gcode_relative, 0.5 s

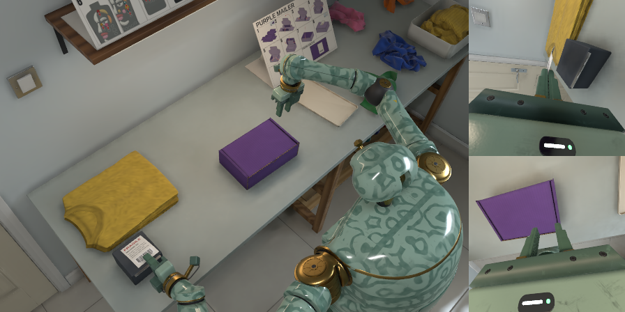R 616 -195 213, 5 7 -100, -5 -100 -7, 32. L 500 494 167, 96 3 -28, -28 0 -96, 0. Base. Camera -83 686 1422, 44 -41 -80, -68 -74 0

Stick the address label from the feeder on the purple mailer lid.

T2 G91 G1 X7.1 Y-44.3 Z0.8 A0.1 B-1.0 C-0.5 S0.0
